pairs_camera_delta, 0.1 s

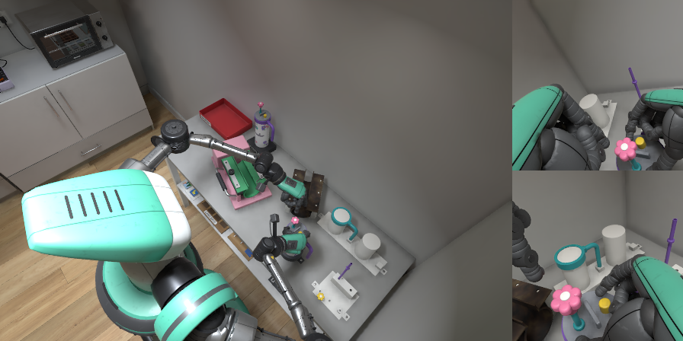R 154 229 1119, 13 -14 98, 98 16 -11, 33, tips 16 14 125, 15 80 125, 6 43 74, -10 40 66, -21 39 60. L 148 146 1076, 15 80 58, -93 -9 35, 0, tips 21 -44 80, 17 -47 124, 6 -43 74, -10 -40 66, -22 -39 60. Base. Camera 1265, 1 -59 -81

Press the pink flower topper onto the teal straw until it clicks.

R: position x=+0 y=+1 z=+3 rotation rx=-0.4 ry=-0.1 rz=+0.1 grip=+1 thumb thumb_x=-4 thumb_y=-1 thumb_z=+0 index index_x=+0 index_y=+0 index_z=+0 middle middle_x=+0 middle_y=+0 middle_z=+0 ring ring_x=+0 ring_y=+0 ring_z=+0 little little_x=+0 little_y=+0 little_z=-1 | L: position x=-3 y=+10 z=+2 rotation rx=-0.1 ry=-0.2 rz=+0.2 thumb thumb_x=+0 thumb_y=+0 thumb_z=+1 index index_x=+0 index_y=+0 index_z=+1 middle middle_x=+0 middle_y=+0 middle_z=+0 ring ring_x=+0 ring_y=+0 ring_z=+0 little little_x=+0 little_y=-1 little_z=+0 | base forward=+0 left=+0 turn_left=+0.0
